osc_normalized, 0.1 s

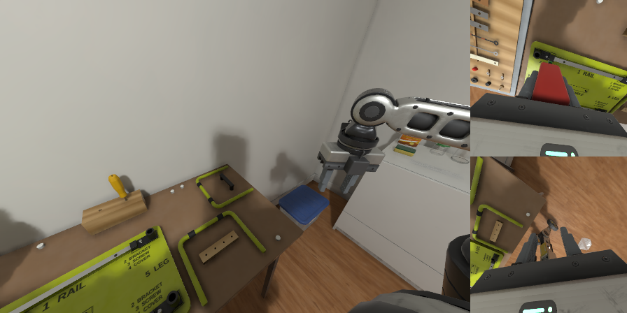R 279 -400 266, 0 0 -100, -52 -85 0, 46. L 435 500 210, 1 0 -100, 28 -96 0, 42. Base. Head -25 34. Camera 120 -38 561, 75 -36 -55, -43 -90 0

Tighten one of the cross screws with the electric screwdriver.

[0.000, 0.000, 0.000, 0.000, 0.000, 0.000, 0.16, -0.009, 0.011, -0.029, 0.000, 0.000, 0.000, 0.97, 0.000, 0.000, 0.000, 0.000, 0.000]
